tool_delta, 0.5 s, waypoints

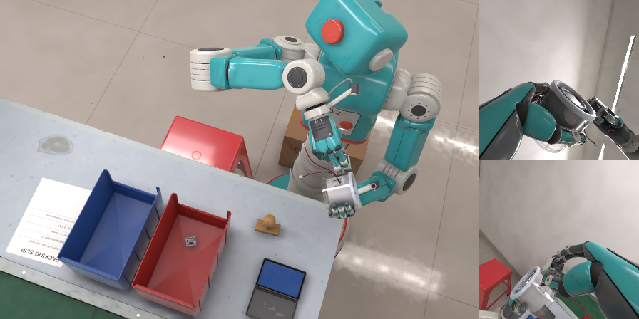R 203 783 400, 50 80 -32, -8 -33 -94, 19, tips 11 18 82, 15 47 83, 4 47 82, -6 27 37, -14 27 34. L 216 864 379, -35 -91 24, 2 24 97, 59, tips 9 4 82, 14 -66 82, 3 -65 84, -8 -66 82, -19 -69 67. Camera 1228, 2 89 45, 100 -3 0

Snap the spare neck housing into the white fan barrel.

R474496529500500500485t501515495i499491498m500491497r500500500l500500500 L500500500500500500485t502459494i500520502m501517498r500507501
